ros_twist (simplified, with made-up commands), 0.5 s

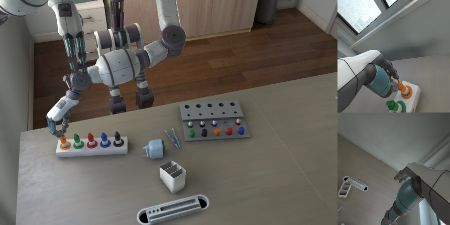R 731 -339 1368, 0 0 -100, 99 -17 0, 119, tips 21 -14 152, 30 130 154, 6 130 155. L 534 -464 884, 9 -11 -99, -47 87 -14, 5, tips 22 -45 152, 34 -73 155, 8 -68 153. Camera 1579 -429 1932, -64 30 -70, 41 91 1

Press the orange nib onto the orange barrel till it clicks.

right_twist: {linear: {x: 0.000, y: 0.000, z: 0.000}, angular: {x: 0.00, y: 0.00, z: 0.00}}
right_gripper: {position: 0.119}
right_thumb: {thumb_x: 0.000, thumb_y: 0.000, thumb_z: 0.000}
right_index: {index_x: 0.000, index_y: 0.000, index_z: 0.000}
right_middle: {middle_x: 0.000, middle_y: 0.000, middle_z: 0.000}
left_twist: {linear: {x: 0.002, y: 0.000, z: -0.017}, angular: {x: 0.00, y: 0.00, z: 0.00}}
left_gripper: {position: 0.000}
left_thumb: {thumb_x: 0.000, thumb_y: 0.000, thumb_z: 0.000}
left_index: {index_x: 0.000, index_y: 0.000, index_z: 0.000}
left_middle: {middle_x: 0.000, middle_y: 0.000, middle_z: 0.000}
